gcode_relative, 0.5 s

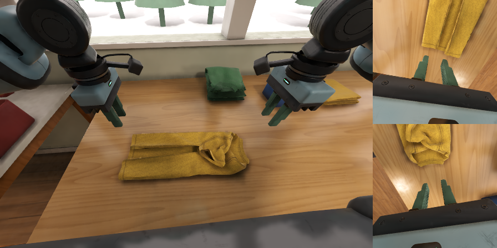R 428 -255 172, 0 1 -100, 100 -1 0, 29. L 469 160 163, 1 0 -100, -100 0 -1, 29. Base. Head -5 50. Camera 217 -7 418, 64 -6 -77, -9 -100 0

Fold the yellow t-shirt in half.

M100 (base) -20.5 -24.5 -0.1
